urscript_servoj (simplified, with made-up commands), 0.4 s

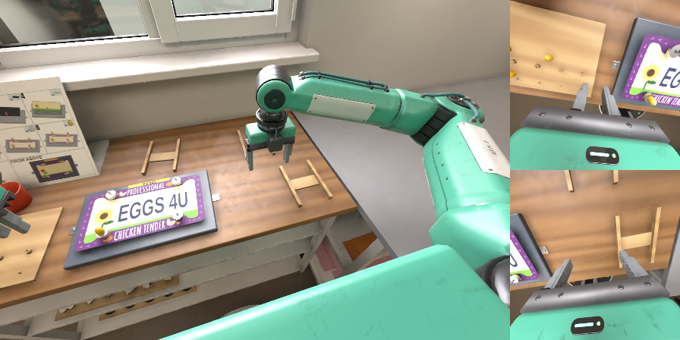R joints 83 43 -77 118 89 -100 74, 500 -167 117, 0 0 -100, 0 -100 0, 92. L joints 93 80 -91 118 92 -91 38, 469 429 104, 1 -1 -100, 0 -100 1, 27. Torso joints 515. Base. Head -16 48. Camera 130 -21 524, 64 -19 -75, -28 -96 0
right: servoj([1.4513, 0.7575, -1.3399, 2.0513, 1.5533, -1.7438, 1.2846])
right: rq_move(41)
left: servoj([1.6280, 1.3950, -1.5812, 2.0546, 1.5994, -1.5923, 0.6641])
left: rq_move(193)
set_torso([0.515])
set_base([0.000, 0.000, 0.0000])
set_head([-0.2805, 0.8387])

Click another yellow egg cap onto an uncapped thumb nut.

left: servoj([1.5920, 1.4646, -1.5525, 1.8598, 1.5796, -1.5941, 0.4025])
set_base([0.000, 0.000, 0.0006])
set_head([-0.2817, 0.8385])
